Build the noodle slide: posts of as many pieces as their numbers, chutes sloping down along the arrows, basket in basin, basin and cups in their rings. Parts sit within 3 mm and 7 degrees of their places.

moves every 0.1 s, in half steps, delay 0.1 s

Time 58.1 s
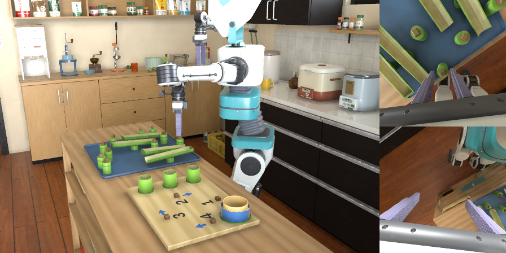C517 R517575792500600500477500403128e568532841 L487649693501600500506500600043e478562620

L500534500500500503484
L500514500
L500504500500500500500
L500502500
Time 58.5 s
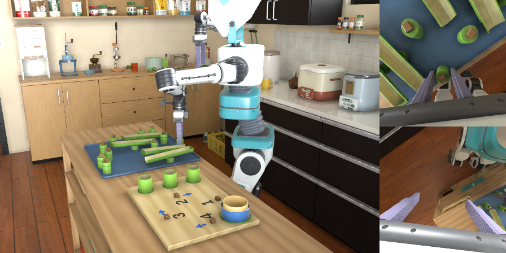C517 R517575792500600500477500403128e568532842 L487658692500600500506500600040e477566622

hold
hold
L500502500500500500493
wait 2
L500472500
L498440496
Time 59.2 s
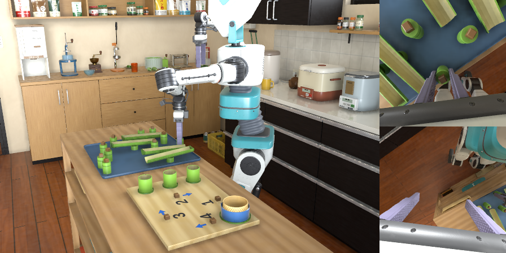C517 R517575792500600500477500403128e568532842 L487658692500600500506500600034e477565622

L489428475
L477434449
L467450427
L462468413498498499500e561484416
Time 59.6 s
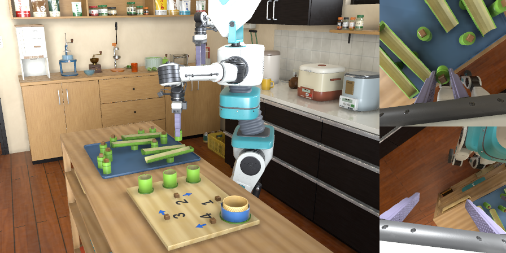C517 R517575792500600500477500403128e568532842 L484645687500600500506500600034e482559613

L460480405e567492420
L463486401500498500500e575502426
L467488399500498500500e578508433
L469490399497498500500e575514441
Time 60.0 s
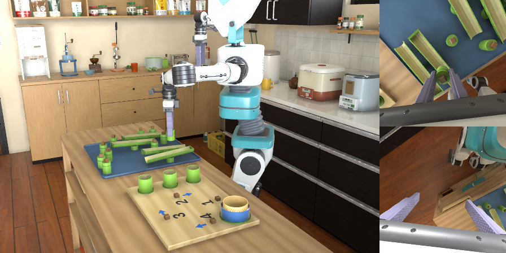C517 R517575792500600500477500403128e568532842 L475639663500600501504499600034e502558591

L472492398497498500500e574512452
L476494396
L481494397499498502500
L484494395
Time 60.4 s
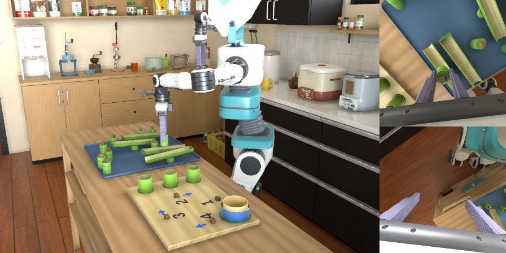C517 R517575792500600500477500403128e568532842 L469637641500600501503499600034e519562582

L488496393498498499500
L493498394498498499500
L497500394
L502500395499498502500
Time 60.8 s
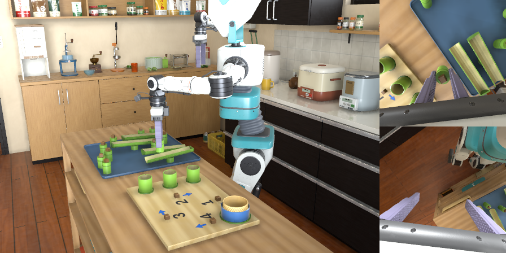C517 R517575792500600500477500403128e568532842 L467636620501600501501499600034e530565578

L509500395
L514500395497498500500e547520497
L517500394
L519502398500498500500
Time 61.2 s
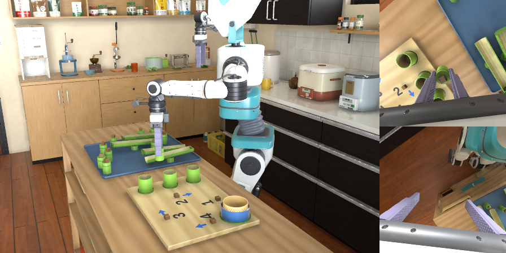C517 R517575792500600500477500403128e568532842 L469636596500600501500499600034e542568576

L527504398
L533504400498498499500
L537504401497498500500e533510502
L540506403497498500500e530512502
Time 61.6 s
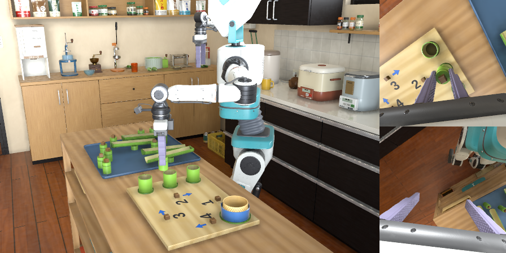C517 R517575792500600500477500403128e568532842 L475637574500600501499499600034e550570576

L545508404e523508502
L548508406498498499500e520504502
L551508409e522504504
L554508411497498500500
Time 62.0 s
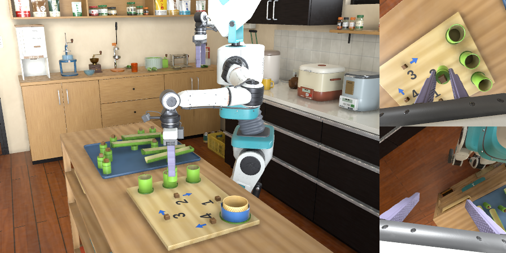C517 R517575792500600500477500403128e568532842 L486639550500600501497499600034e557572577

L559510412
L562512414500498500500
L564514418e502504501
L565516421498498499500e499504502
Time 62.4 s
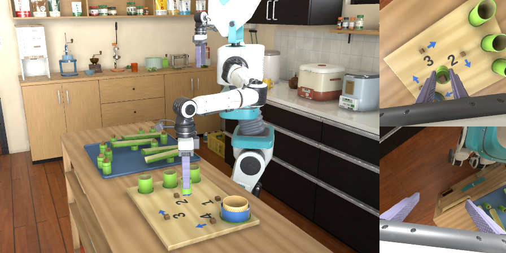C517 R517575792500600500477500403128e568532842 L498641533500600501496499600034e559571577

L565520424e490502500
L563522430498498499500e483500500
L550526445e480502500
L534528463e480506500
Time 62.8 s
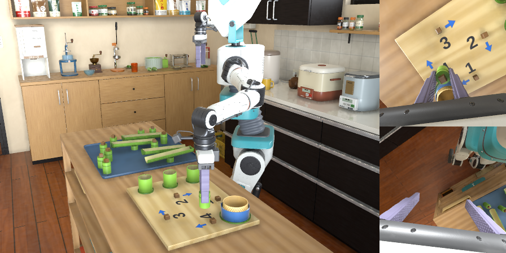C517 R517575792500600500477500403128e568532842 L513645516500600501494499600034e556572577

L516518482e489504502
Le496502502
hold
hold
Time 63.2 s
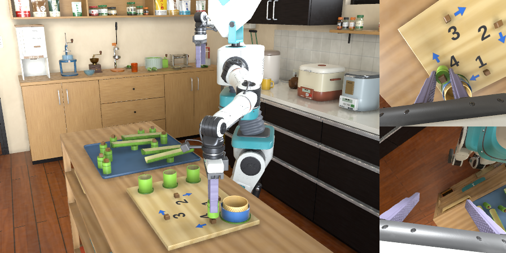C517 R517575792500600500477500403128e568532842 L517649511500600500494500600034e553573577

L500508500
L500516500
L497520500499500502500
L497518500
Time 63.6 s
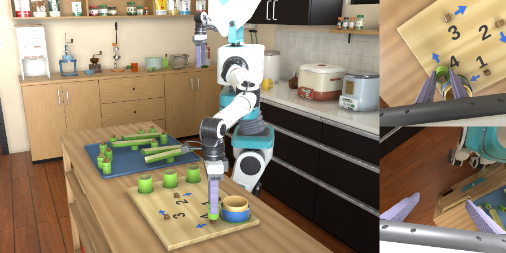C517 R517575792500600500477500403128e568532842 L518651511500600501494499600034e552574577

L500520500
L500520500
L500512500
hold
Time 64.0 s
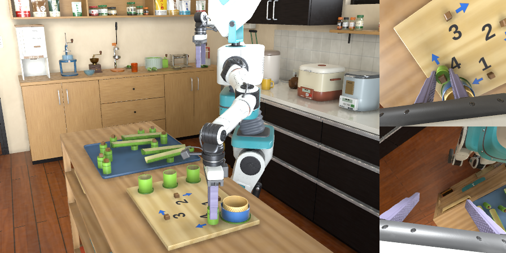C517 R517575792500600500477500403128e568532842 L517655511500600500494500600034e552575577

hold
L500502500500500500511
hold
hold
hold
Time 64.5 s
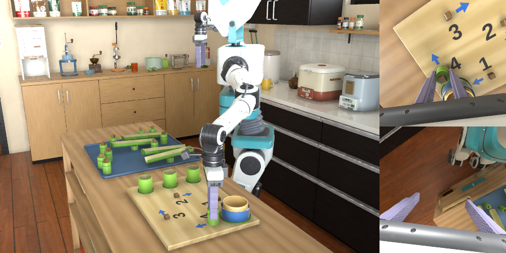C517 R517575792500600500477500403128e568532842 L517655511500600500494500600036e552575577

hold
hold
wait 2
L500466500
L498434503
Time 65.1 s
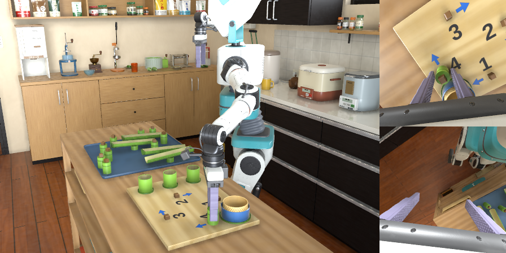C517 R517575792500600500477500403128e568532842 L517655511500600500494500600045e553574577

L491418516
L478416531502498501500e530482502
L459434554
L443460575500498503500
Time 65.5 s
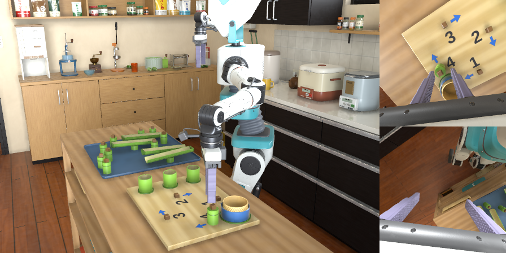C517 R517575792500600500477500403128e568532842 L515639515499600500494500600045e558570577

L435476586
L436482589e512506504
L434488591502500504500e500510500
L433490590e497504500
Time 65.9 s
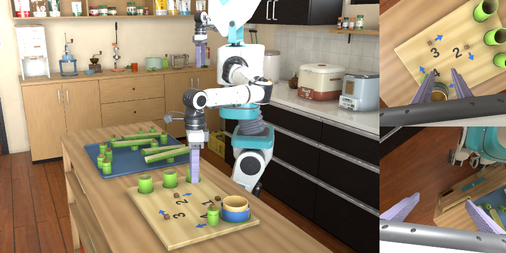C517 R517575792500600500477500403128e568532842 L501632532498600499493501600045e563570578

L433492590e487498498
L433494590502498501500e478498496
L433496590502498504500e469498495
L433496590e466496495
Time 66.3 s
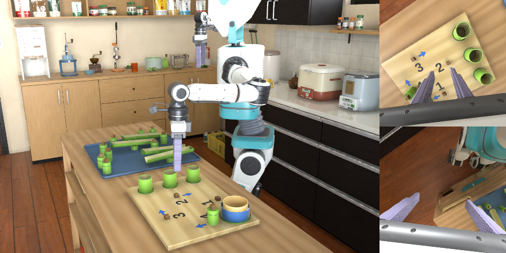C517 R517575792500600500477500403128e568532842 L487630552496600499492501600045e560570577

L434498588500500503500e456496496
L434500588500500503500e451492497
L432500587502500504500e450490498
L434500588502498504500e441486499
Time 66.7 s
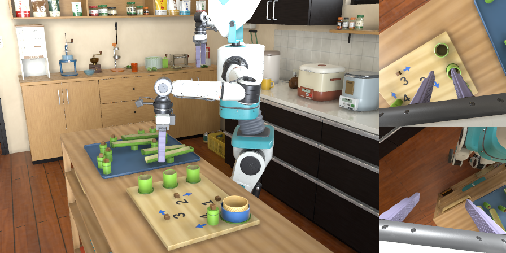C517 R517575792500600500477500403128e568532842 L472630572494600499492501600045e551569576

L433500590e436484503
L434502588500500503500
L432502587499500504500
L434506588500500503497
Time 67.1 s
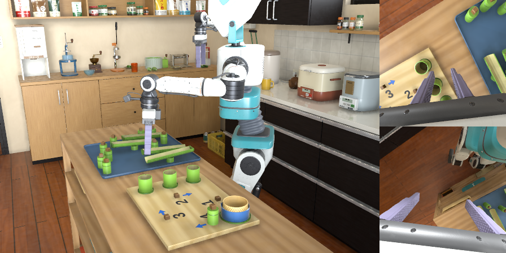C517 R517575792500600500477500403128e568532842 L457630591492600499491500600045e536565577

L434506588500500503500
L434506588500500503500
L432504587501498506500
L432506587e424484541
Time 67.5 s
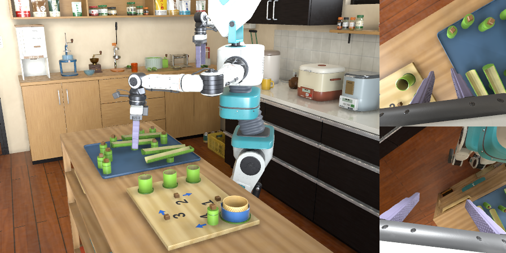C517 R517575792500600500477500403128e568532842 L442631611490600499491500600045e518562582

L435508586e420482549
L434508588499500504500
L434510588
L435510586499500504500
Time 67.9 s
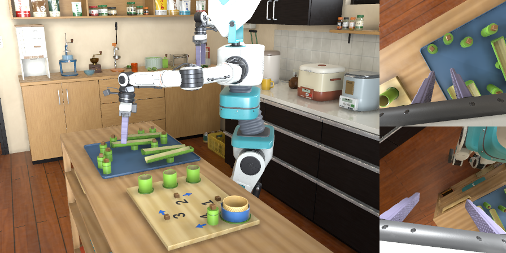C517 R517575792500600500477500403128e568532842 L425633633488599498490500599042e495559597

L434512585
L434514585502498504500
L434516588501498506500
L435520586
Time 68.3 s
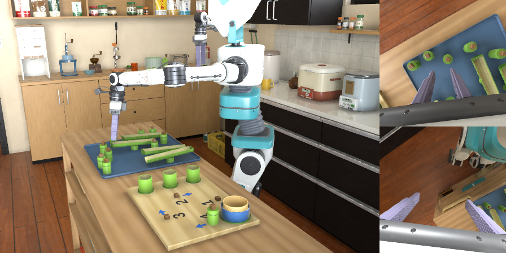C517 R517575792500600500477500403128e568532842 L412636649486599499489500599042e484559610

L436524585499500504500
L439528577
L455532559
L470532538500500503500
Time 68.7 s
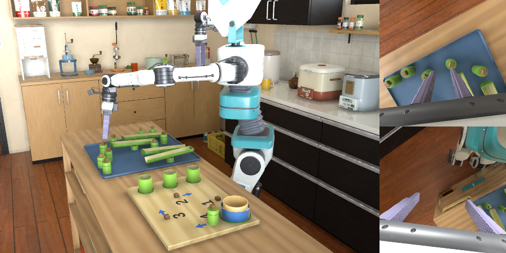C517 R517575792500600500477500403128e568532842 L399641668484599498488500599042e474564632

L483520517
hold
L498500499
hold
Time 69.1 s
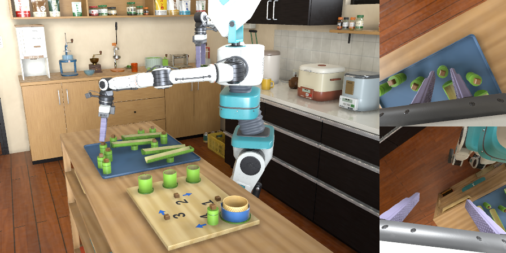C517 R517575792500600500477500403128e568532842 L395646674484599498488500599042e472567641

L498506499
L498538499499500502500
L501570498
L501562498
